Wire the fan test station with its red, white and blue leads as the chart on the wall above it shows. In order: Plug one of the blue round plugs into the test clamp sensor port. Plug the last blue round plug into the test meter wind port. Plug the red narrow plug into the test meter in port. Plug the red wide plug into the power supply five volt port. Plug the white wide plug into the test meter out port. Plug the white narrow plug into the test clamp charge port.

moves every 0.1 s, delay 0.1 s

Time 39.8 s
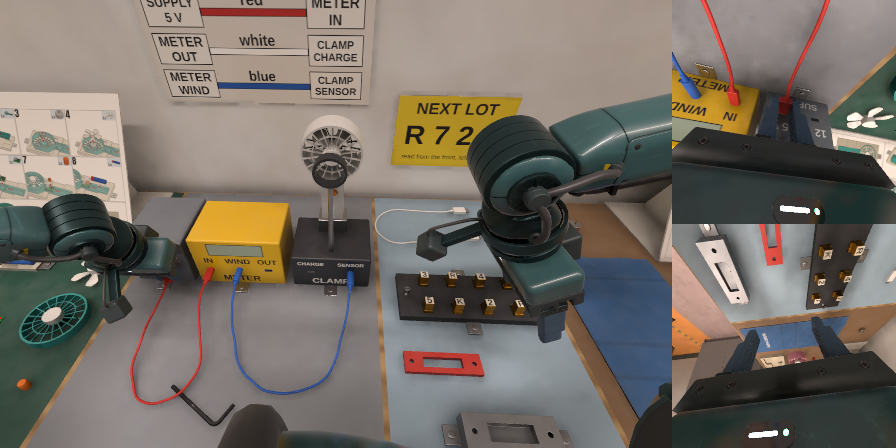C542 R561584311542591504491500600073e610514303 L429615347501591541400500504016e384534273

hold
hold
L500500502
L500500499
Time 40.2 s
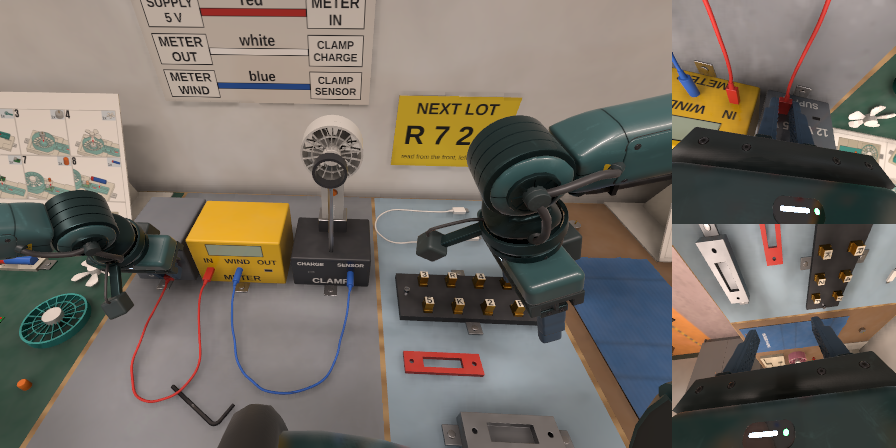C542 R561584311542591504491500600073e610514303 L429615347501591541400499504016e384534273

L500500498
hold
hold
R501501506 L500500499500500499512
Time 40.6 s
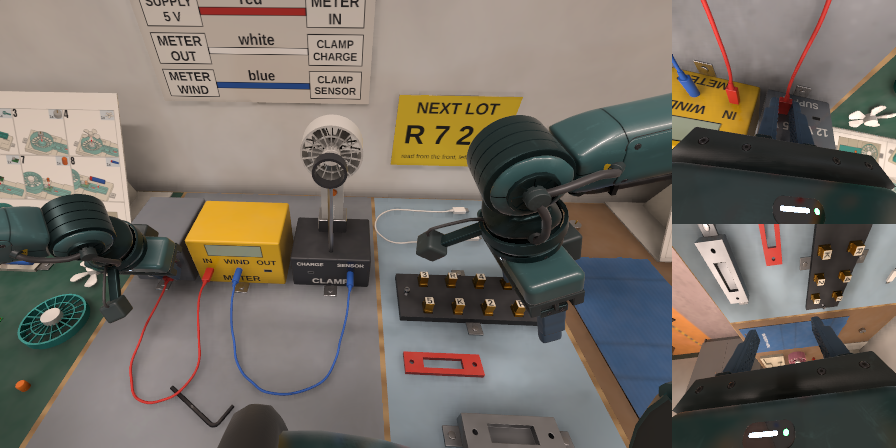C542 R561584311542591504491500600073e610514302 L429615347501591542400500504016e383534272

R503503513 L500499498
R505507524 L500495497
R507510535 L500489496500500501540
R509512543 L499481491499500501540
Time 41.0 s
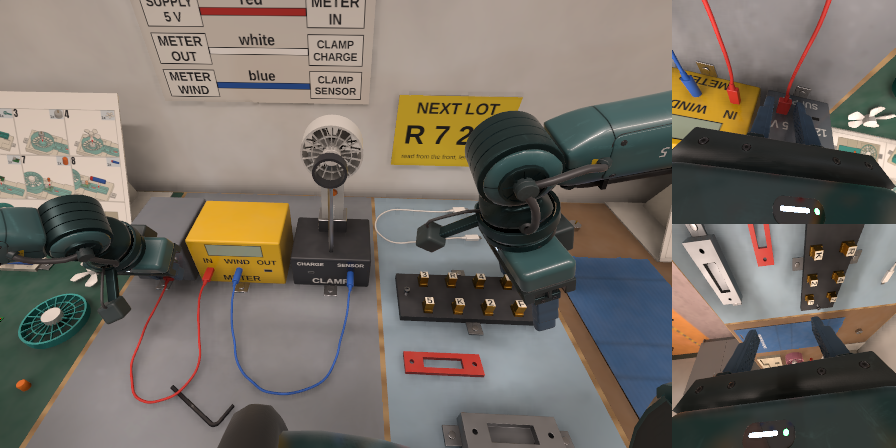C542 R563586319542591504491500600073e610517303 L429614346502591542400500504032e382533271

R510512548 L497474483499500500540
R510512550e490503510 L493472473497500500534
R509513550e489506512 L490475464495500500500
R509513550e489514514 L488477459494501500500
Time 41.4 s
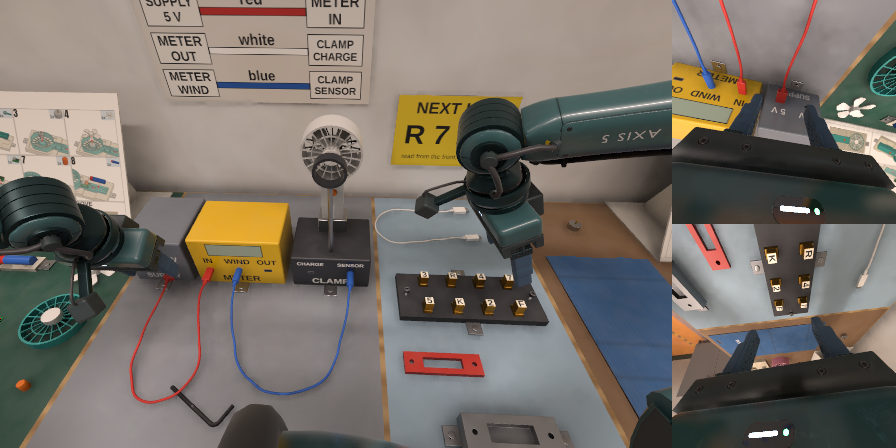C542 R567591340542591503491501600073e607519307 L427603337501592540400500504068e377528261

R509513549 L488479458494501500500
R509513549 L487480458494500500500e488496463
R509513550501499500500 L487480458494500500500e489498461
R509513551 L488482461494500500500
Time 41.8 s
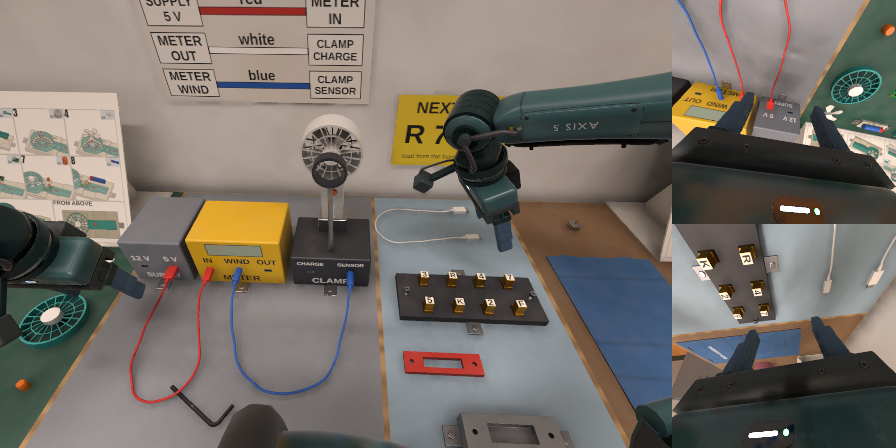C542 R571597361542591503491501600073e600524314 L422593319502595532400500504079e371526244

R508513550 L490484467495500501500
R508514549 L493489478496500501500
R508517547 L496494487
R506524539 L498497494
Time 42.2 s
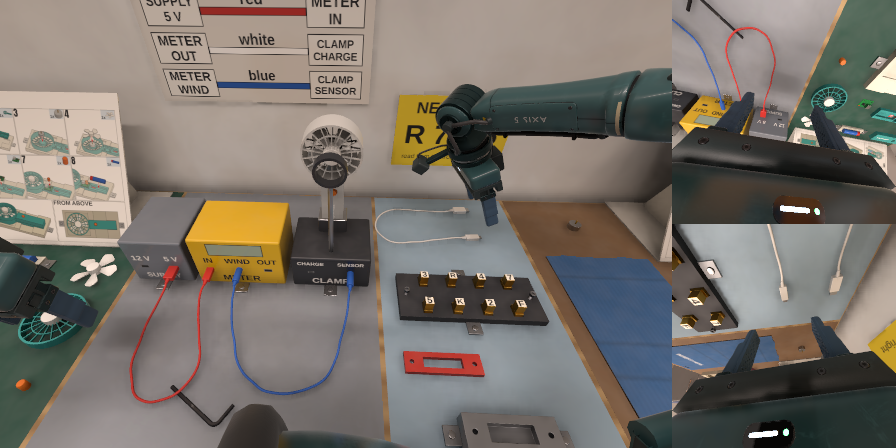C542 R575603383542591503491501600073e588531322 L418587307501596527400500504079e369528234

R504529527 L499499498499500500500
R502525516
R500517509
R499508504
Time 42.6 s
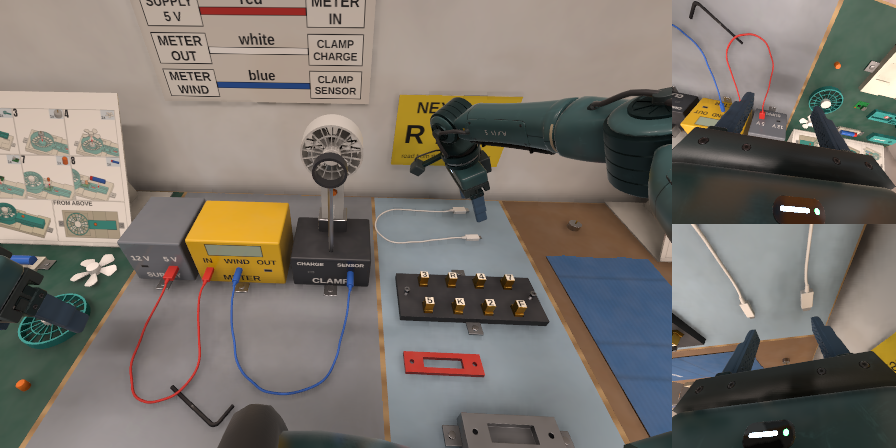C542 R577613393543590503491501600073e580539325 L418586306501597526400500504079e369529233

hold
hold
hold
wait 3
R498504503500502500497
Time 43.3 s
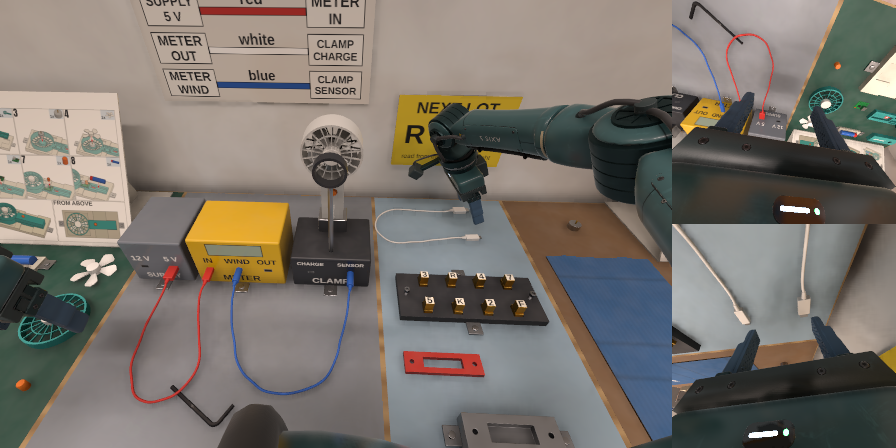C542 R577615394542591504491500600073e579541326 L418586306501597526400500504079e369529234

R496509506500504500497
R495515507500505500500
R495518506500505500500
R497515503
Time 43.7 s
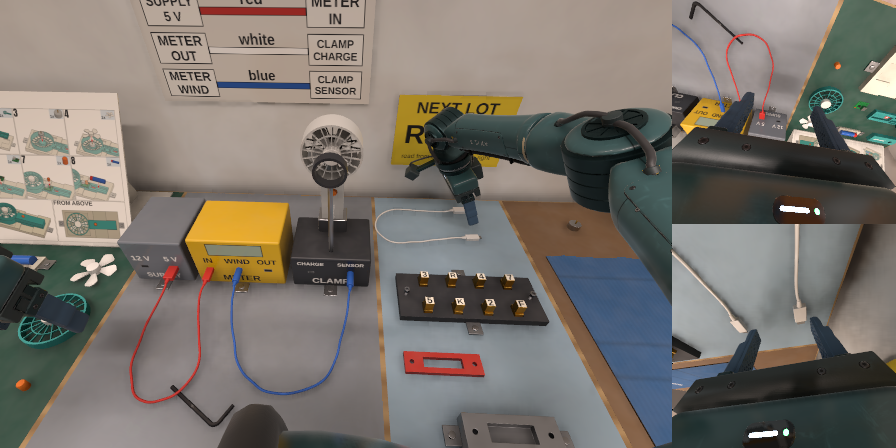C542 R576619396542591501497500600070e570548327 L418586306501597526400500504079e369529234

R499510501
R500506501
R500508500
hold
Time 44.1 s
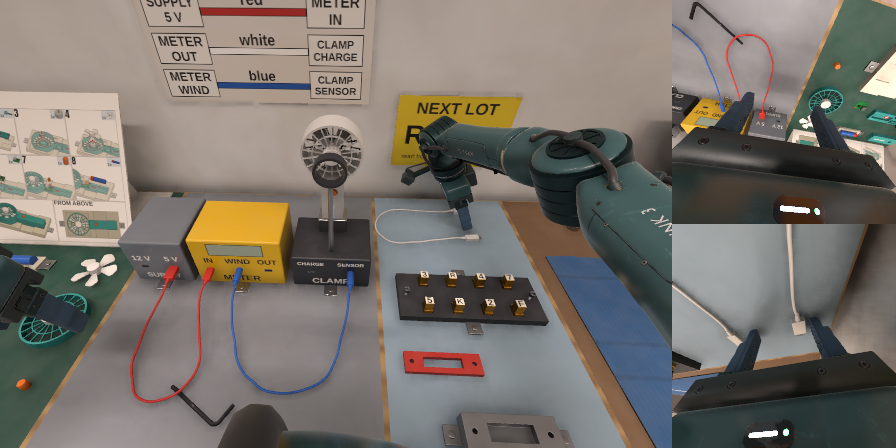C542 R575622398543590501498500600069e568550328 L418586306501597526400500504079e369529234

hold
R499504500
R498500500
hold
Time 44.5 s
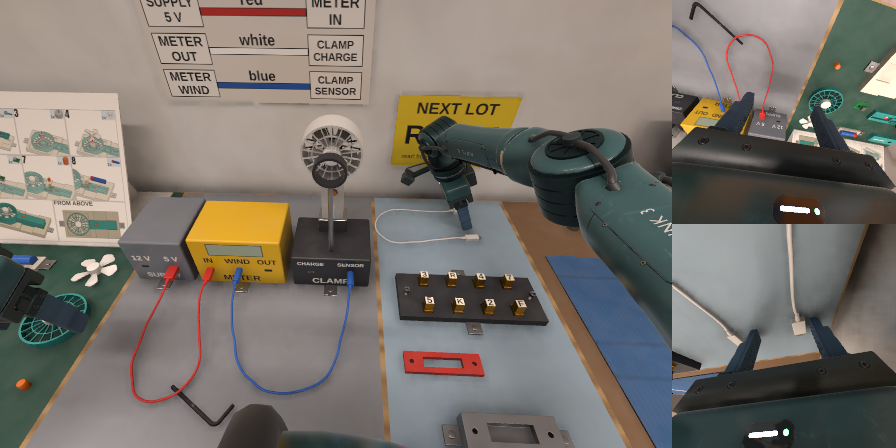C542 R575622397543590501498500600070e568549327 L418586306501597526400500504079e369529234

R498501500 L500500500
hold
hold
R499501500499500500460
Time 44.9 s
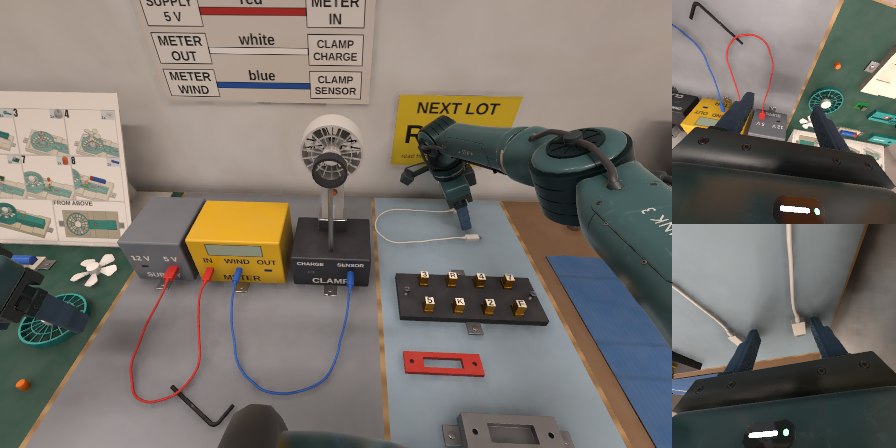C542 R575622397543590501498500600070e568549327 L418586306501597526400500504079e369529234

R499501500499500500460
R499501499500500500460
R500501499500500501460
R501501499500500500460
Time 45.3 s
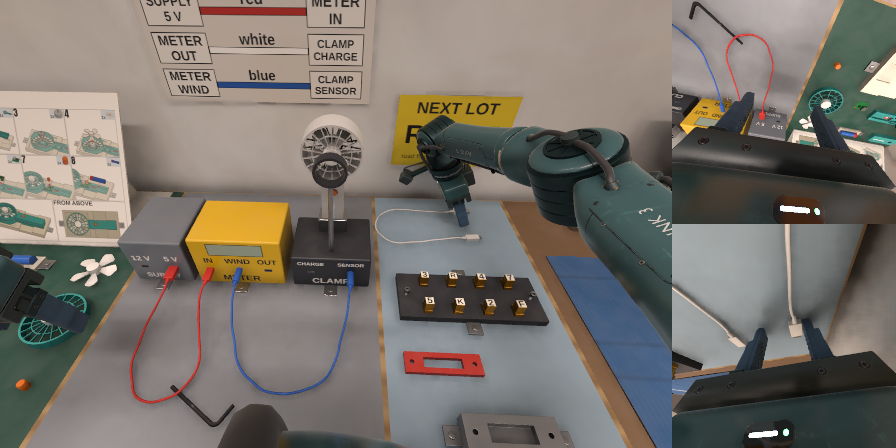C542 R574622397542591501498500600041e568549327 L418586306501597526400500504079e369529234

R501501499499500500460
R501501500
hold
hold
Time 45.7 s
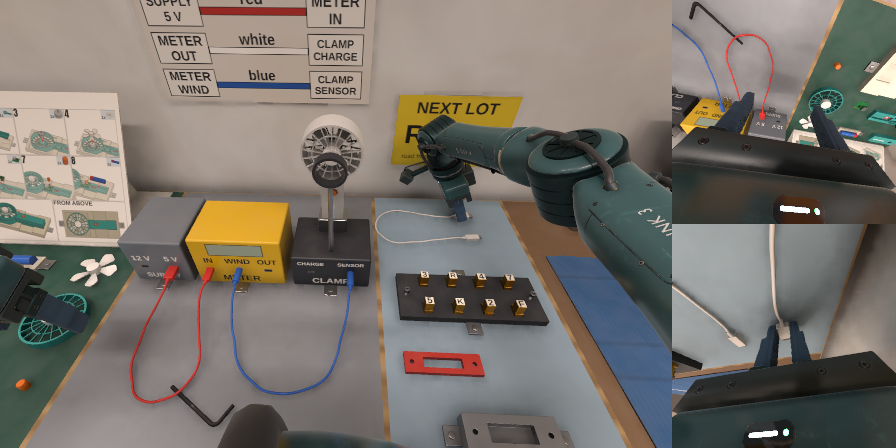C542 R574622397542591501498500600016e567550327 L418586306501597526400500504079e369529234

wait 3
R501498499
R501493499
R501485500501499499500
R500478500501497499500
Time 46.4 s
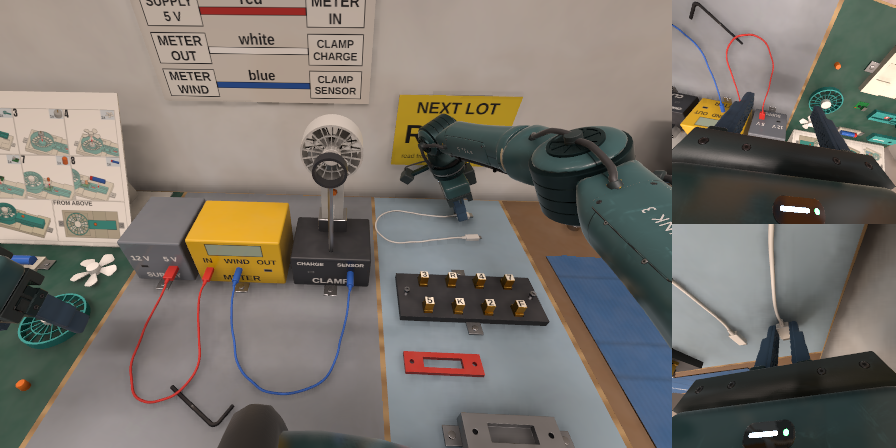C542 R575620397542591500498500600016e569547327 L418586306501597526400500504079e369529234

R500474499501494498500
R501472498501491496500
R502469497501489495500
R501464496501489495500
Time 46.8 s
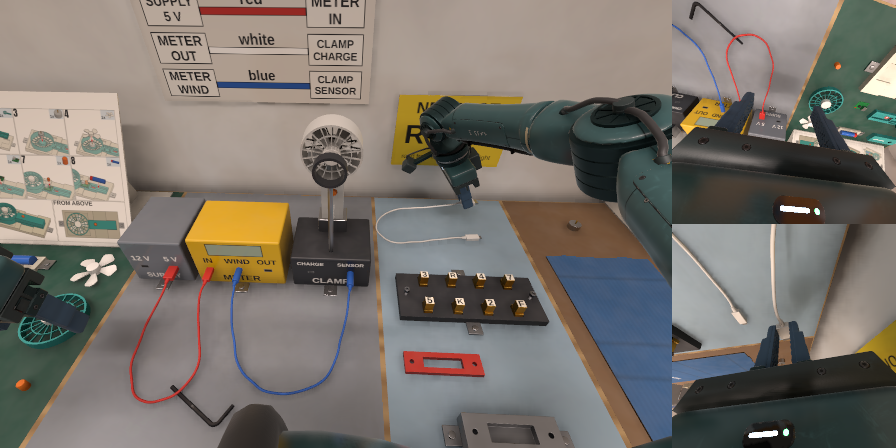C542 R575609396546588507487499599016e578536326 L418586306501597526400500504079e369529234

R501457496502488495500e518467491
R501452496502486495500e519467489
R501447495502483494500e525474485
R501444493503481492500
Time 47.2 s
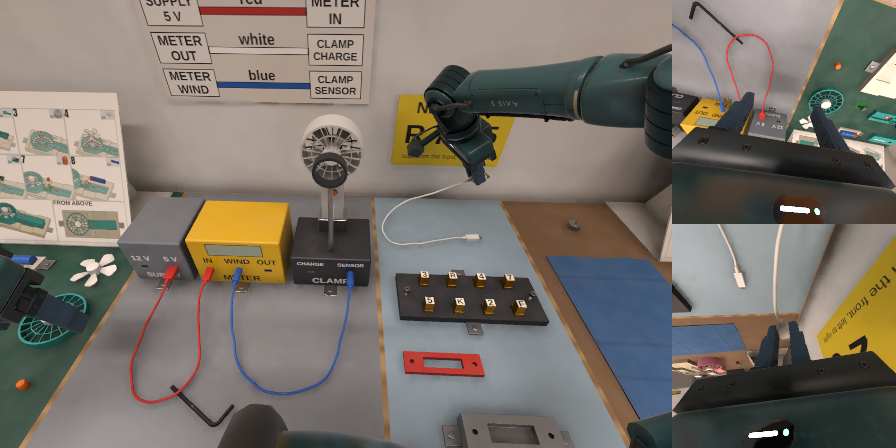C542 R575589394550584520467497594016e587523321 L418586306501597526400500504079e369529234

R502442493505480492500
R501441492505479492500
R500440492505479492500
R499440492505479492500
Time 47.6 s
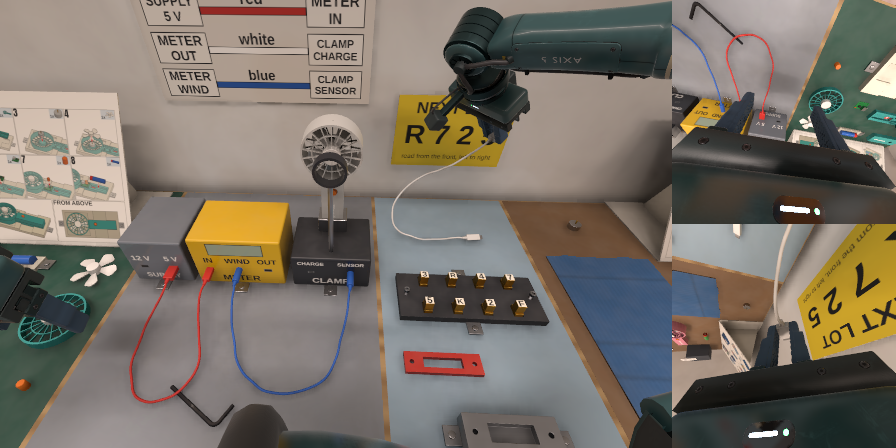C542 R575563390550576542439497579016e598512311 L418586306501597526400500504079e369529234

R499441491505480493500
R499442491506481494500
R498445493506482495500
R497447495506482496500e514490479
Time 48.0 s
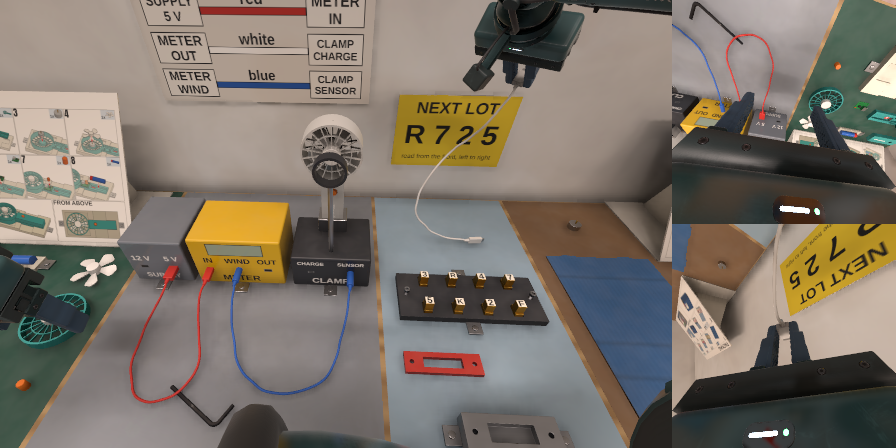C542 R575538386541566563418498557016e607507300 L418586306501597526400500504079e369529234

R496448495506483496500
R496449494506484497500
R496451494506484497500
R495453492506484497500
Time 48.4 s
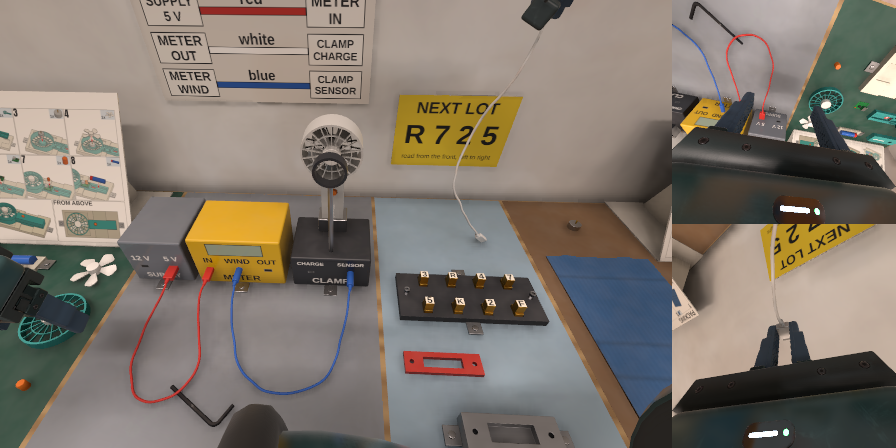C542 R573515384527558577406499534016e612504293 L418586306501597526400500504079e369529234

R491460486504486498500
R488468481502488499500
R486475477500490500500
R486479473499491500500e504494489
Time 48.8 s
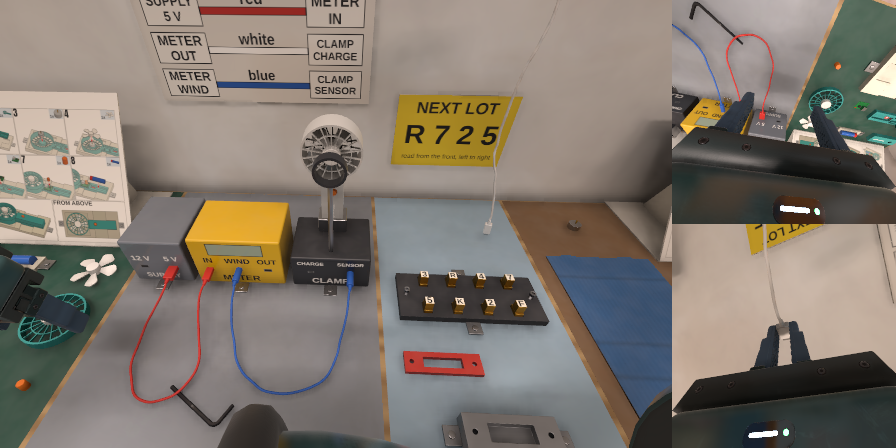C542 R570500378513553584401500516016e614504290 L418586306501597526400500504079e369529234

R484481471499491500500e503495490
R482483468498490500500e502499496
R478487464496491500500
R473492459495492500500
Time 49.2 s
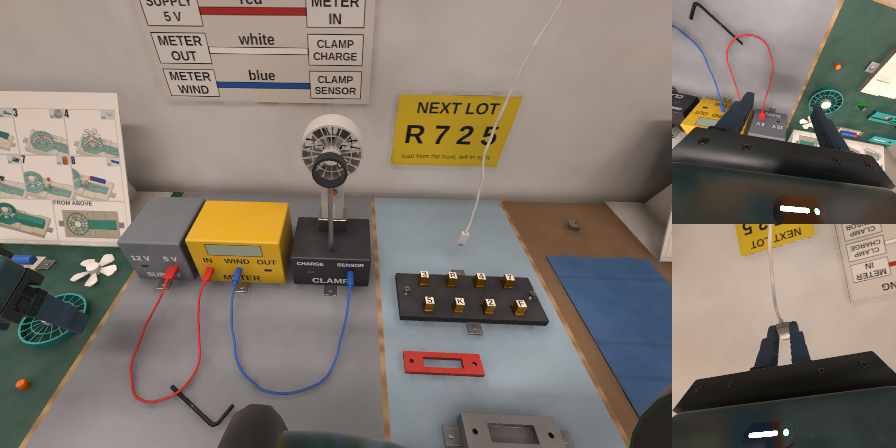C542 R562491363500555584400501499016e615502286 L418586306501597526400500504079e369529234

R466496458493493499500
R461499461492493499500
R458501467492493499500
R457502472492494499500e479478502
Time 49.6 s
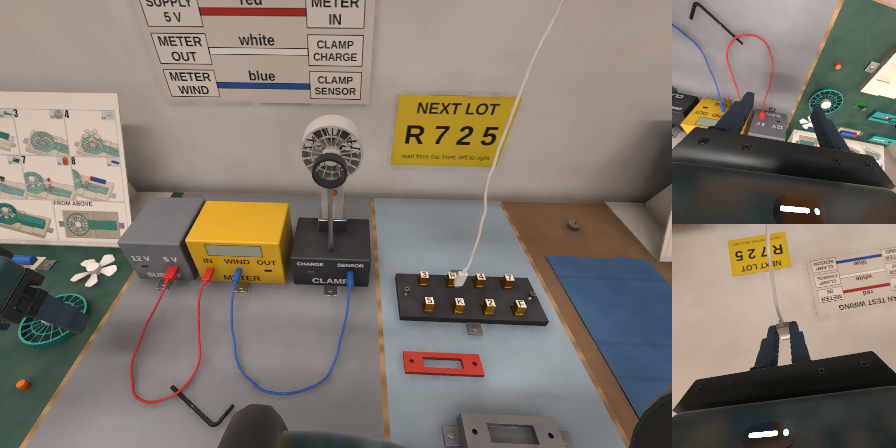C542 R547490346492563577401501488016e610495286 L418587306501597526400500504079e369529234

R455502476492494499500e475477503
R452501479492494500500e471478506
R447502486492494500500e465478509
R445503491493494499500
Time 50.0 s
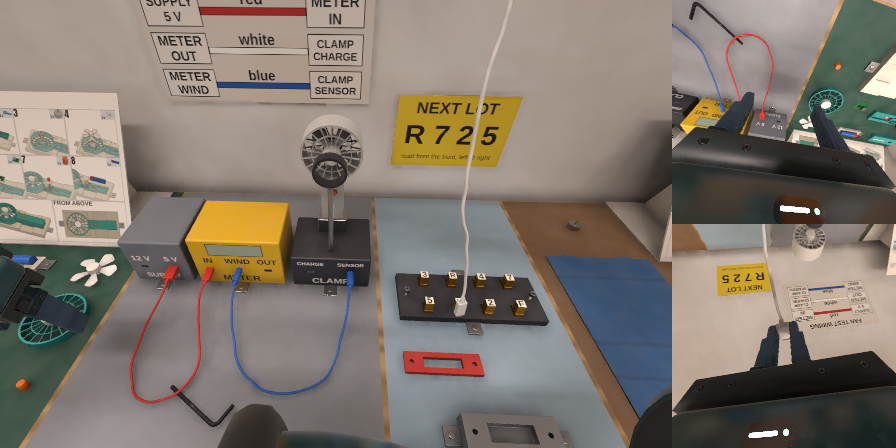C542 R527490336486572568402501480016e597484288 L418586306501597526400500504079e369528234

R447506497494494499500
R453509501495495499500
R461510504496496499500
R468509504496496500500
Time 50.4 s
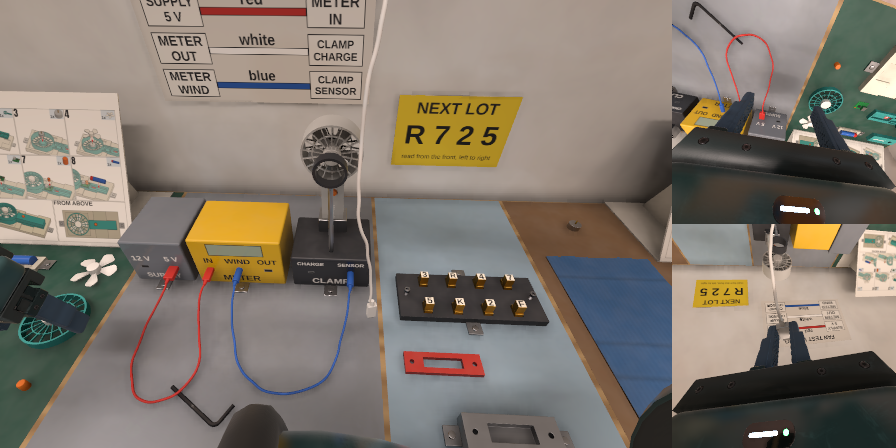C542 R505493335483578560404501472016e580480294 L418587306501597526400500504079e369529234

R471506504497497500500e475496505
R472503504497497499500
R476504503498498499500
R482508502498498500500
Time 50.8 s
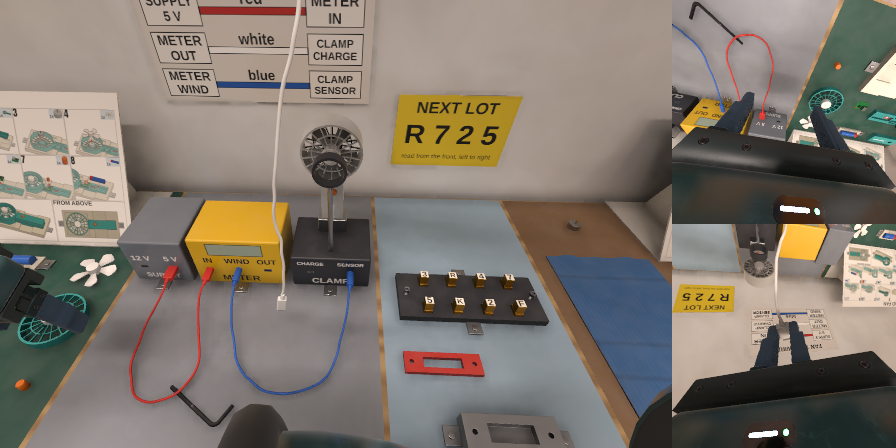C542 R492495337482581555405501468016e570478296 L418586306501597526400500504079e369529234

R491509501
R498508500
hold
hold
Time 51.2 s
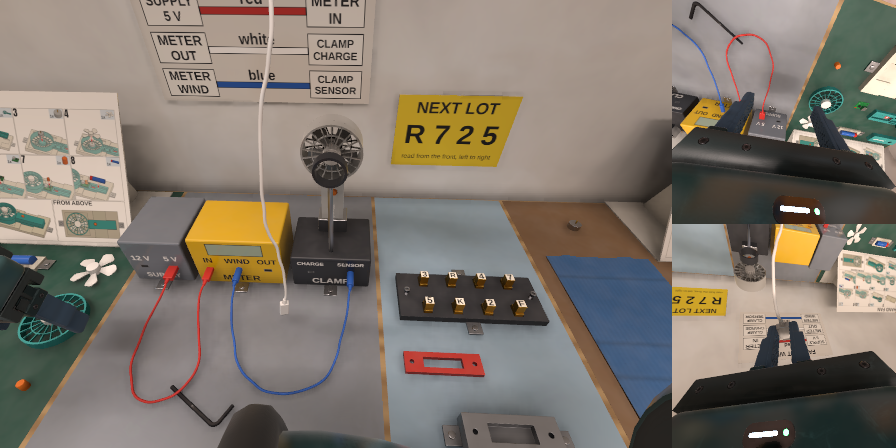C542 R489499337481582554406500467016e569479298 L418586306501597526400500504079e369529234

R500500500
hold
hold
hold
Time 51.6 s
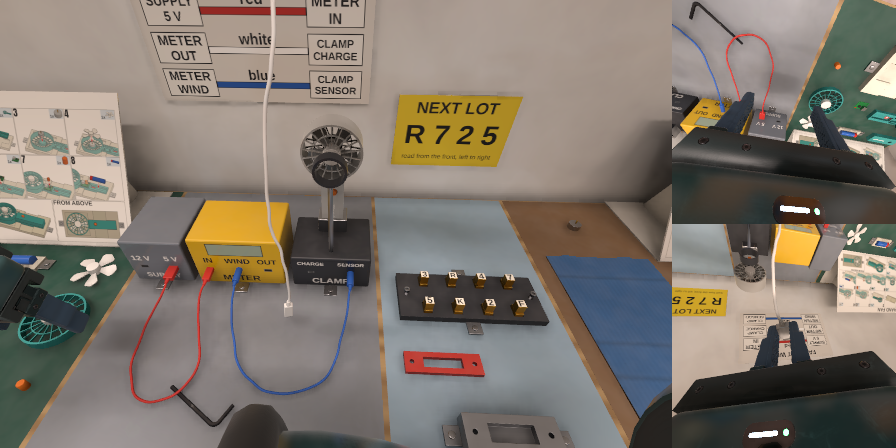C542 R489499337481582554406500467016e569479298 L418586306501597526400500504079e369529234

hold
hold
hold
hold
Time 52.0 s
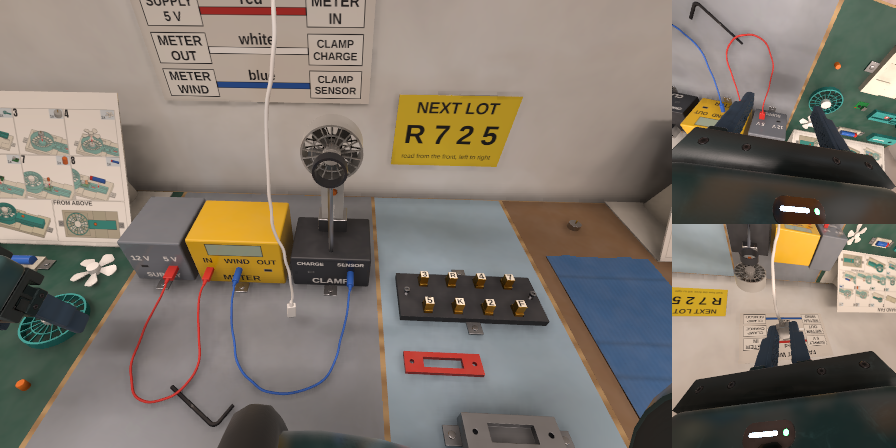C542 R489499337481582554406500467016e569479298 L418586306501597526400500504079e369529234

hold
hold
hold
hold
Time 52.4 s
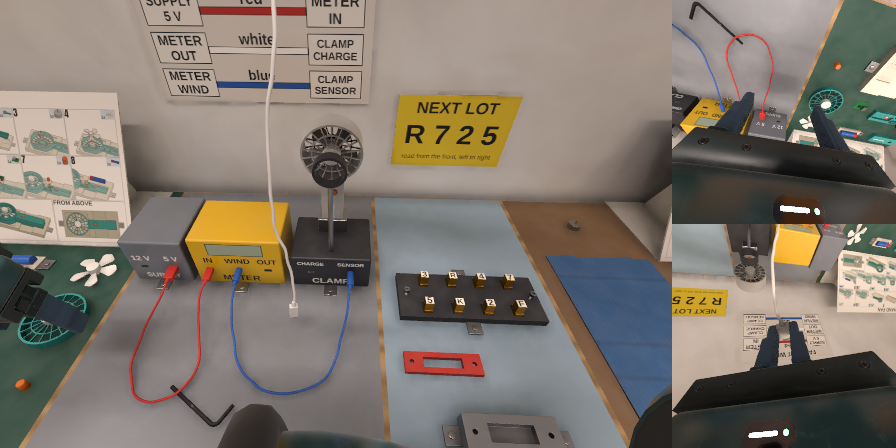C542 R489499337481582554406500467016e569479298 L418586306501597526400500504079e369529234

hold
hold
hold
hold
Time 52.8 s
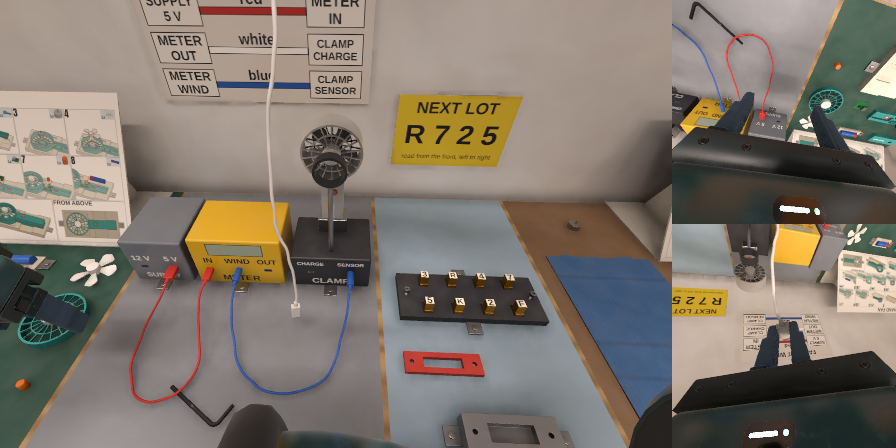C542 R489499337481582554406500467016e569479298 L418586306501597526400500504079e369529234

hold
hold
hold
hold
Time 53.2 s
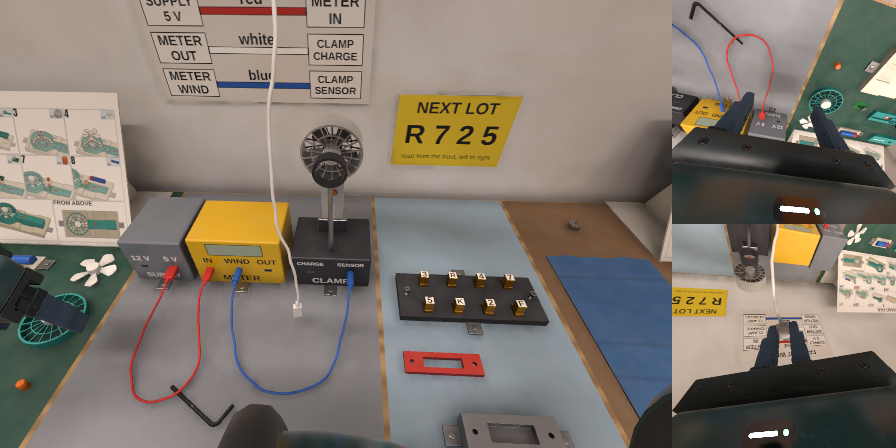C542 R489499337481582554406500467016e569479298 L418586306501597526400500504079e369529234

hold
hold
hold
hold
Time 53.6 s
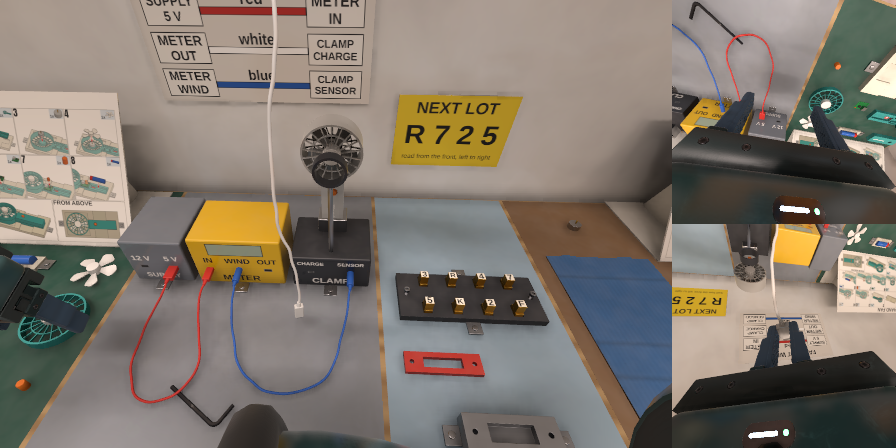C542 R489499337481582554406500467016e569479298 L418586306501597526400500504079e369529234

hold
hold
hold
hold
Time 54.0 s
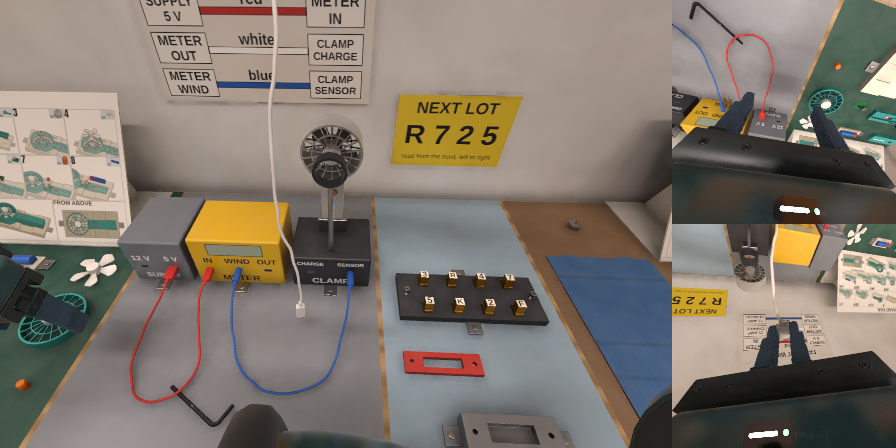C542 R489499337481582554406500467016e569479298 L418586306501597526400500504079e369529234

hold
hold
hold
hold
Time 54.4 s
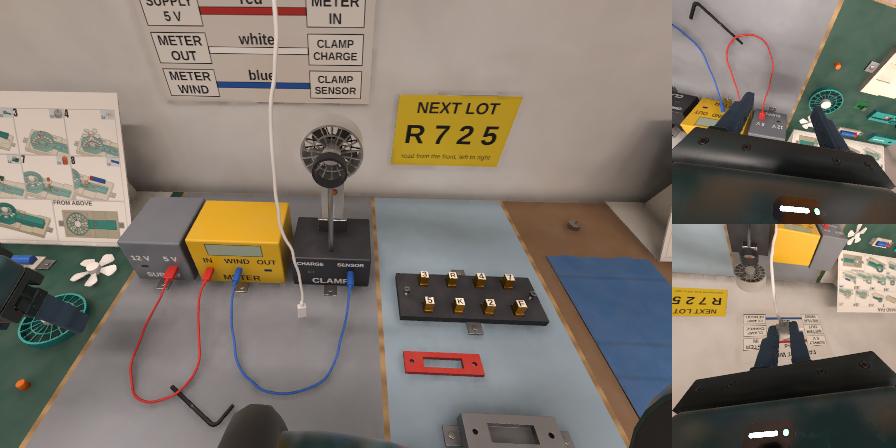C542 R489499337481582554406500467016e569479298 L418586306501597526400500504079e369529234

hold
hold
hold
hold
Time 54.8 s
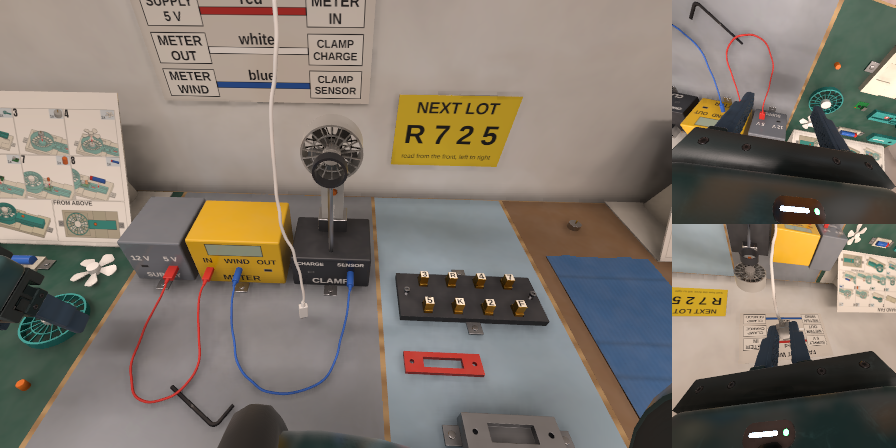C542 R489499337481582554406500467016e569479298 L418586306501597526400500504079e369529234

hold
hold
R500507499
R500514496
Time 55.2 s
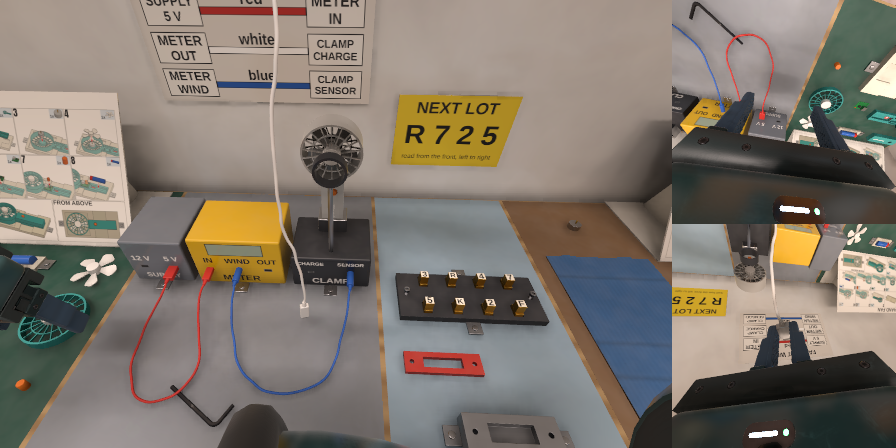C542 R489499337481582554406500467016e569479298 L418586306501597526400500504079e369529234

R501522493
R502528488499501500500
R506534479498503500500e511501498
R510536471498504499500
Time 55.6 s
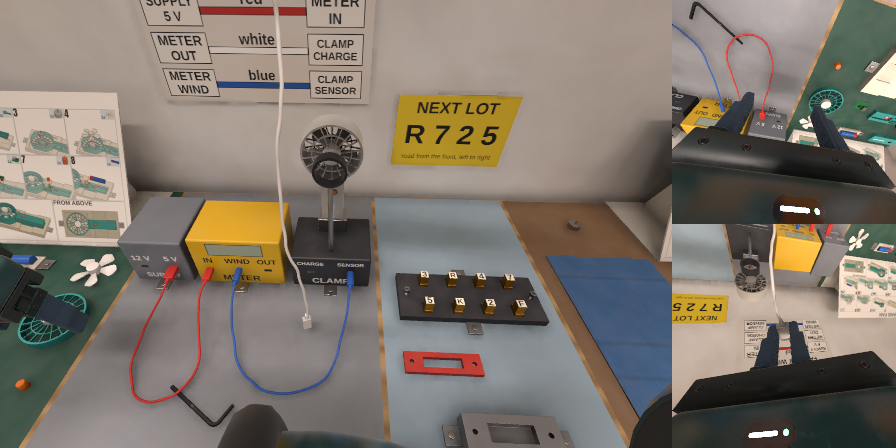C542 R489510333482582554405500468016e573481298 L418586306501597526400500504079e369529234

R514537466498505499500
R513539464497505499500
R508543466497506499500e499497497
R501546470496506499500e488495498
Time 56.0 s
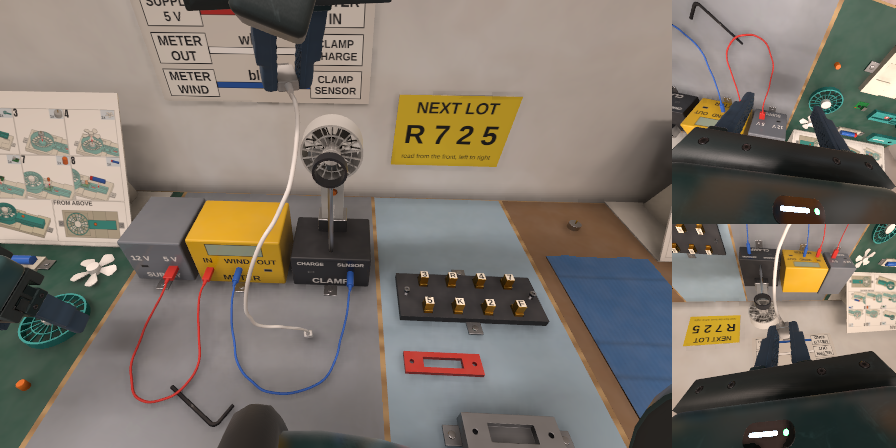C542 R495527318486584553403500475016e576480297 L418586306501597526400500504079e369529234

R492548476496506499500
R485550482496507499500
R480551488497507500500
R479551492497506500500e455505509
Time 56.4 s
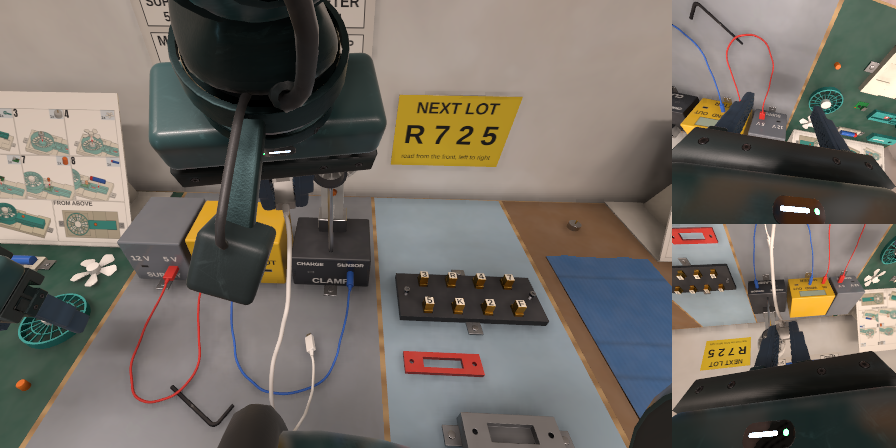C542 R491549309493587550401500485016e561480300 L418586306501597526400500504079e369529234

R480550501497505500500e457510510
R480549510497505500500
R482548518497505500500
R483546524498505500500
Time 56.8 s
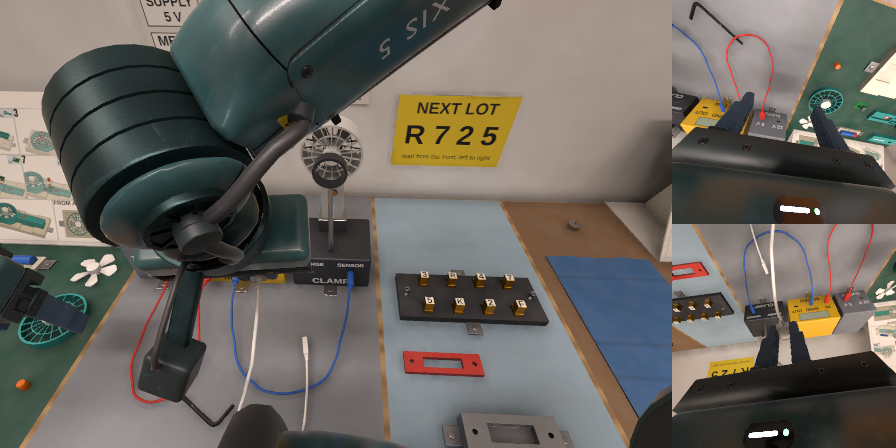C542 R482571311498589546400501494016e543487305 L418586306501597526400500504079e369529234

R484545527499504501500
R485545527499504501500
R488546527499504500500e478530513
R490546527499503500500e481531512
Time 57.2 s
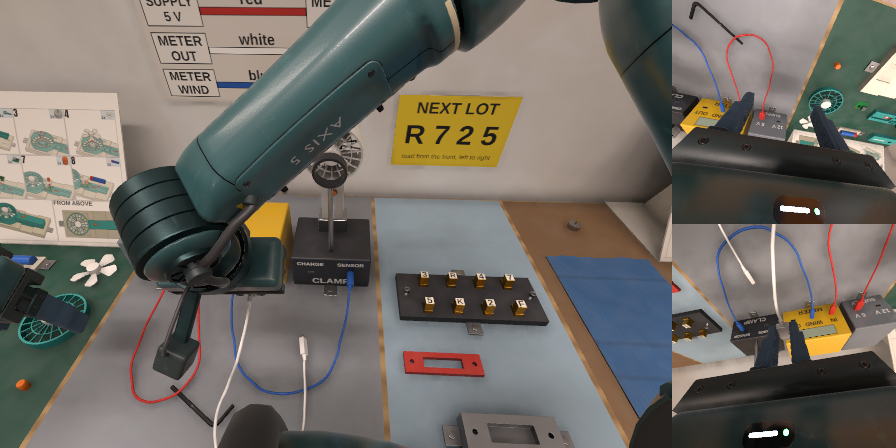C542 R475591322501590544400500501016e532500312 L418586306501597526400500504079e369529234

R493544527499502501500e486531512
R496540526499502501500e494535515
R498530524e502534516
R501521522e505525512
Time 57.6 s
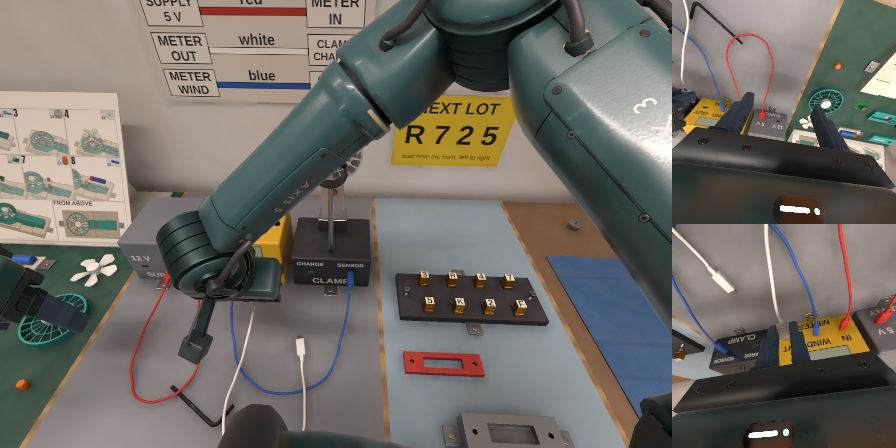C542 R472610333502591542400500505016e529515318 L418586306501597526400500504079e369529234

R502510518
R501503513
R500500508
hold
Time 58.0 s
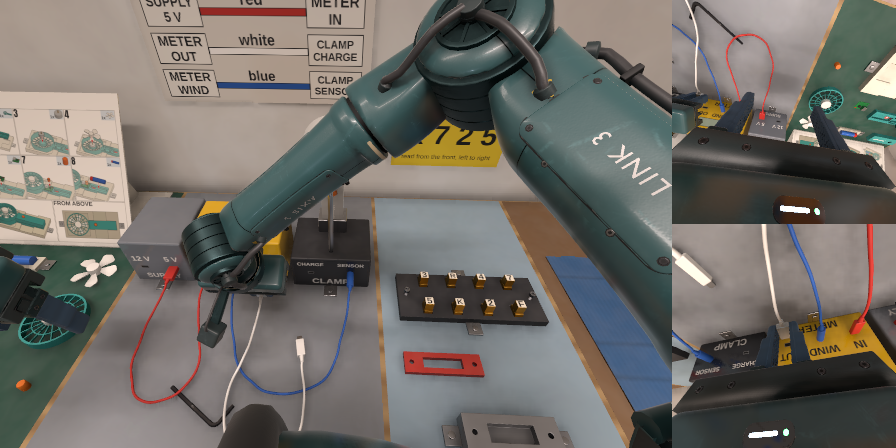C542 R473614340502591542400500505016e530518320 L418587306501597526400500504079e369529234

hold
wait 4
R501499504
R501499508
R501500509
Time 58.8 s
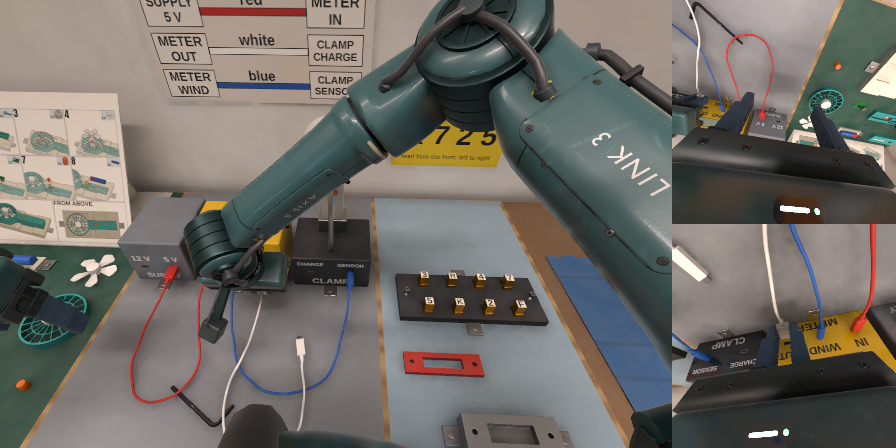C542 R473613341502591542400500504016e531518320 L418587306501597526400500504079e369529234

R500501508
R500500507
R501500509
R501500511
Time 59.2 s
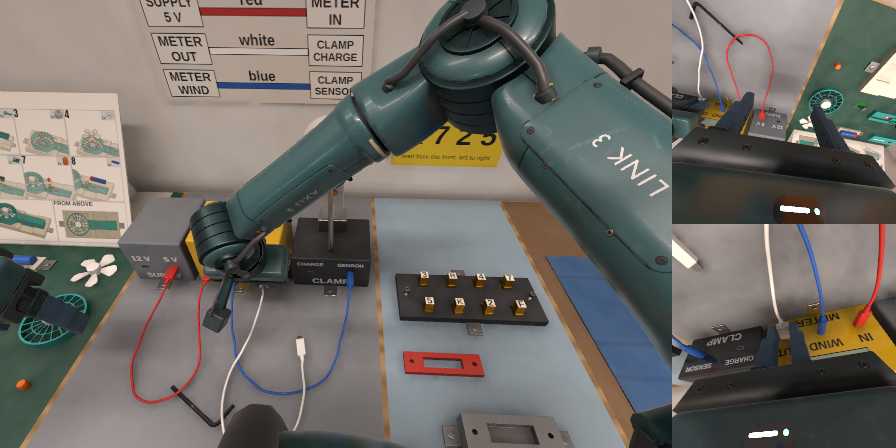C542 R473614344502591541400500504016e532519321 L418587306501597526400500504079e369529234

R501500512
R501500512
hold
hold
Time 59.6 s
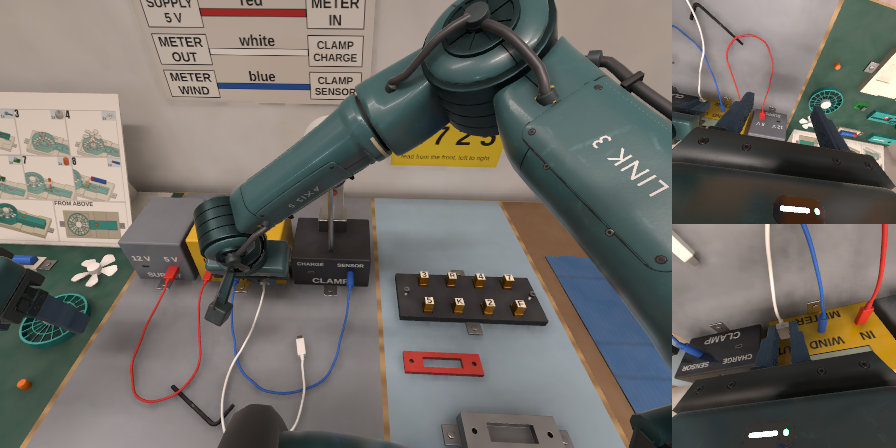C542 R473614346502591541400500504016e532520322 L418587306501597526400500504079e369529234

R500500503
R500500499
R500500498
hold
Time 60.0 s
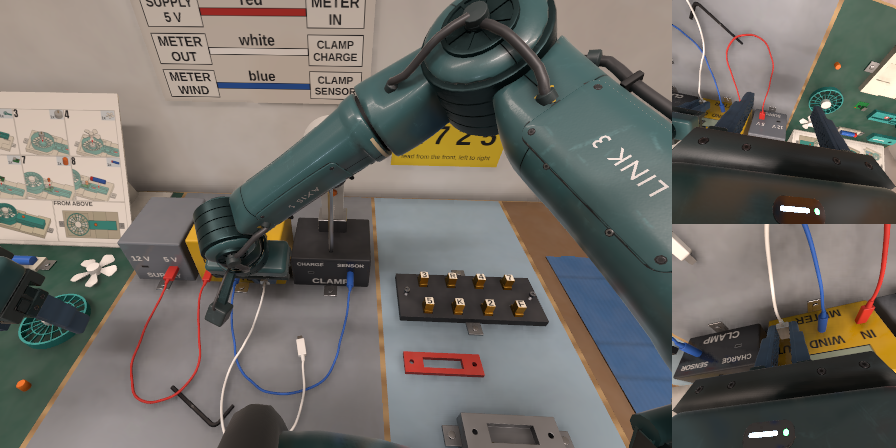C542 R473614345502591542400500504016e532519321 L418587306501597526400500504079e369529234

hold
R500499498500500500512
hold
hold
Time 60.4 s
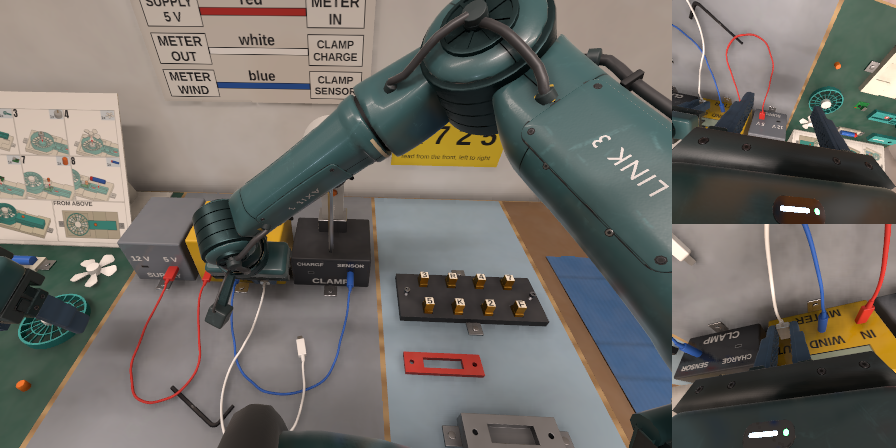C542 R473613345502591542400500504026e532519321 L418587306501597526400500504079e369529234

R500500500
R500498499
R500493497
R501484492500499500500
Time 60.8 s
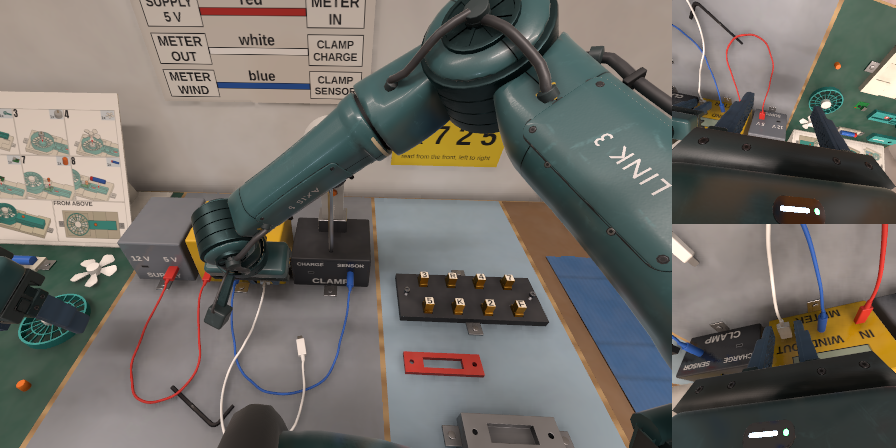C542 R473612344502591542400500504028e532518321 L418587306501597526400500504079e369529234

R505476485500498500500
R512478476500494500497
R521489466500490500500
R526499460500487500500
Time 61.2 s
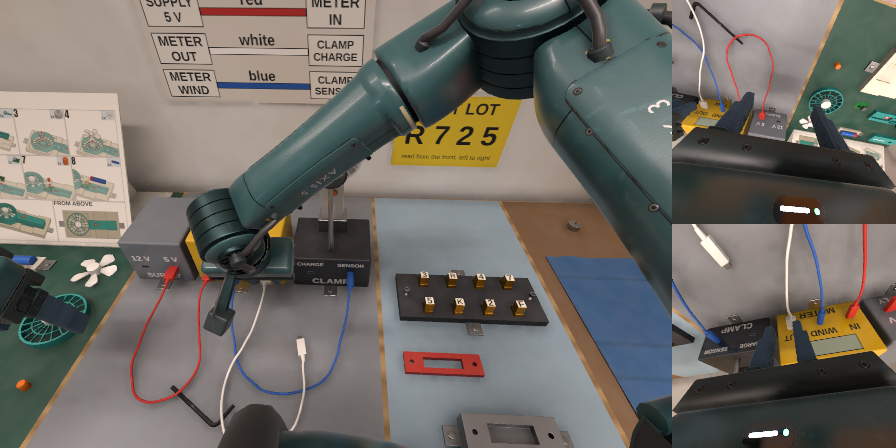C542 R478604334498590543400500495025e538509319 L418587306501597526400500504079e369529234

R528504459500487499500e514486497
R525511465500490499500e506493498
R519522473500494500500
R513525482499497500500
